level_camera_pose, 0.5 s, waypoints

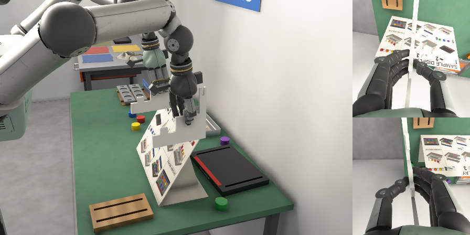R 33 415 875, 11 99 10, -38 -5 92, 2, tips 0 -11 144, 23 9 147, 0 9 147, -23 9 147. L -59 411 1109, 16 99 -1, -36 7 93, 2, tips 0 10 145, 23 -10 146, 0 -10 146, -23 -10 146. Base. Camera 1617, 0 43 90, 100 -1 0
R508604469511599510462495592002t500500500i500500500m500500500r500500500 L485603527516599499464507593002t500500500i500500500m500500500r500500500 B500500500

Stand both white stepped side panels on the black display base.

R508603468511599509462496592000t500521489i500487494m500487494r500489495 L485602527516599499464507593000t500482491i500513494m500513494r500512495 B559563499
